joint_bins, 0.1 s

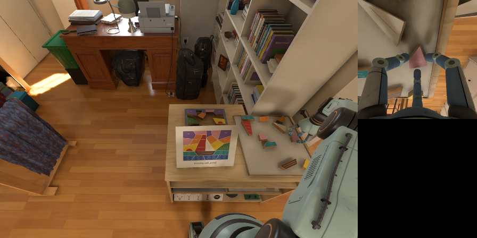R joints 44 73 46 5 57 75, 482 -472 41, 0 1 -100, -52 -86 -1, 40, tips 0 -28 146, 24 14 147, -24 14 146. Torso joints 314. Base. Camera 43 209 798, 60 -1 -80, -1 -100 0

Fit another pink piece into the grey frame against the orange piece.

128 130 126 128 128 128 71 128 128 128 128 128 128 128 128 128 128 128 128 128
